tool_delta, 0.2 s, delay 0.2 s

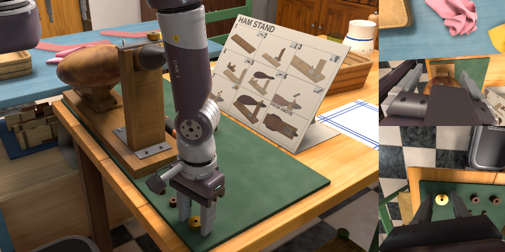R 9 519 540, -1 100 0, -74 -1 67, 46. L -402 293 1245, 0 100 0, 94 0 33, 94. Base. Camera 1310, 0 50 87, 100 1 0

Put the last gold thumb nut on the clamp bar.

R500501502500500500500 L500500500 B500500500
